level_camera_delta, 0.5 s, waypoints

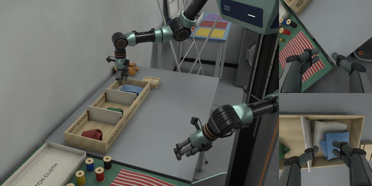R -103 673 1319, 1 99 11, 31 -10 94, 33, tips 0 -26 145, 12 25 147, -12 25 147. L 157 694 755, -46 85 26, 84 33 42, 30, tips 0 24 146, 12 -23 147, -12 -23 147. Base. Camera 800, -1 50 87, 100 1 0

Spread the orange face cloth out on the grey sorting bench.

R498496490500472503501t500498500i500501500m500502500 L500500500500500500501t500499500i500500500m500500500 B500500500
